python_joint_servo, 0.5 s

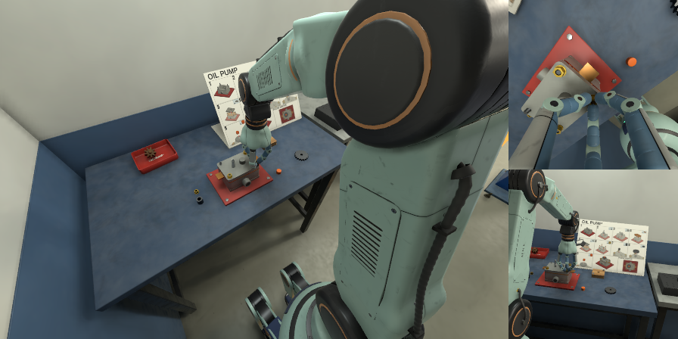R joints 11 5 107 3 57 154, 409 -73 96, 1 1 -100, -97 -24 -1, 8, tips 0 -12 146, 10 6 146, -11 6 145. Torso joints 157. Camera 47 167 554, 55 -36 -76, -55 -84 0
arm.servo_j([0.185, 0.085, 1.864, 0.052, 0.995, 2.687])
arm.gripper.move(0.008)
arm.move_thumb(0.000, -0.012, 0.146)
arm.move_index(0.010, 0.006, 0.146)
arm.move_middle(-0.011, 0.006, 0.145)
torso.move(0.157)

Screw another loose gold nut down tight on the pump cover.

arm.servo_j([0.186, 0.064, 1.835, 0.050, 1.043, 1.703])
arm.gripper.move(0.018)
arm.move_thumb(0.000, -0.017, 0.146)
arm.move_index(0.015, 0.008, 0.146)
arm.move_middle(-0.014, 0.009, 0.146)
